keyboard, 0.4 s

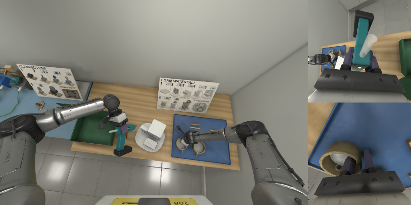R 237 954 59, 0 100 0, 66 0 75, 25. L -176 660 91, 23 65 -72, -80 55 24, 32. Base. Head 0 69. Camera 982, 0 93 36, 100 0 0

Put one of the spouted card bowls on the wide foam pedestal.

R> x3 L> x32
